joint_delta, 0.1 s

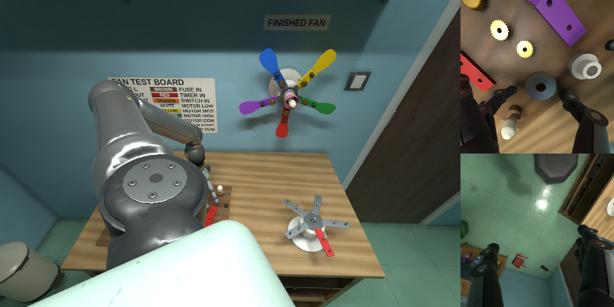R joints -39 143 49 101 -77 36 54, 522 -269 453, 0 0 -100, 0 100 0, 126, tips 0 -75 145, 23 74 147, 0 74 147, -23 74 147. L joints 81 100 -128 91 -43 1 -2, 223 646 42, 1 -1 -100, -12 99 -1, 70, tips 0 45 145, 23 -103 129, 0 -42 146, -23 -103 129. Torso joints 875. Base. Head 64 42. Camera 90 77 788, 32 66 -67, 90 -44 0

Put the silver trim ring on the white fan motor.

L497494496486507509497500t500500500i500500500m500500500r500500500 B500500500
